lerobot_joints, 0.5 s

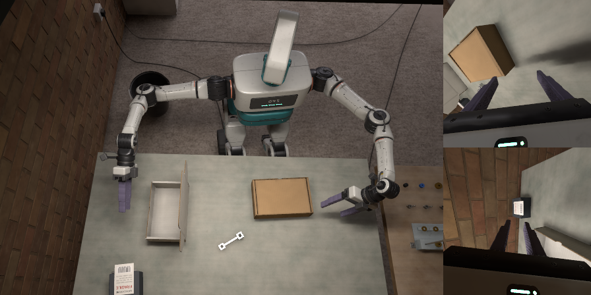R joints 132 95 -108 87 -96 51 -84, 544 -647 215, 88 -14 -46, -44 17 -88, 34. L joints 105 32 -97 49 -53 87 -1, 616 193 120, 5 -50 -86, 34 82 -46, 100. Torso joints 204. Base. Camera 873 -311 1518, -38 5 -92, 10 99 1
{"right_j1.pos": 131.7, "right_j2.pos": 95.1, "right_j3.pos": -108.0, "right_j4.pos": 87.1, "right_j5.pos": -95.5, "right_j6.pos": 50.9, "right_j7.pos": -83.8, "right_grip.pos": 27, "left_j1.pos": 104.7, "left_j2.pos": 32.1, "left_j3.pos": -97.5, "left_j4.pos": 48.8, "left_j5.pos": -52.8, "left_j6.pos": 86.7, "left_j7.pos": -1.3, "left_grip.pos": 78, "t1.pos": 203.9, "forward.pos": 0.0, "left.pos": 0.0, "turn_left.pos": 0.0}

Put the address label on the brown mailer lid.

{"right_j1.pos": 132.0, "right_j2.pos": 94.5, "right_j3.pos": -128.8, "right_j4.pos": 68.1, "right_j5.pos": -63.9, "right_j6.pos": 30.5, "right_j7.pos": -124.2, "right_grip.pos": 27, "left_j1.pos": 104.7, "left_j2.pos": 32.1, "left_j3.pos": -97.5, "left_j4.pos": 48.9, "left_j5.pos": -52.8, "left_j6.pos": 86.7, "left_j7.pos": -1.3, "left_grip.pos": 78, "t1.pos": 204.2, "forward.pos": 0.0, "left.pos": 0.0, "turn_left.pos": 0.0}
